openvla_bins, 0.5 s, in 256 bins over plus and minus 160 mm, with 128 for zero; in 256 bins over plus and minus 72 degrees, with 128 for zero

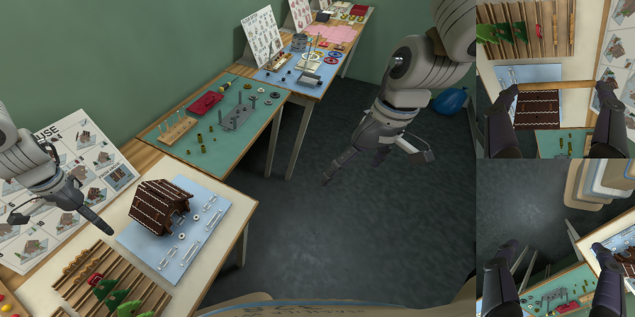R 247 27 454, 0 65 76, -93 28 -24, 123, tips 0 -70 146, 0 70 147. L -368 147 522, 0 66 75, -86 -39 34, 125, tips 0 74 146, 0 -68 146. Base. Camera 673, 0 -65 -76

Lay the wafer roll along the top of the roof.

129 128 128 128 128 128 248 128 128 128 128 128 128 207 82 165 128 128 128 223 128 128 128 128 128 128 128 128 128
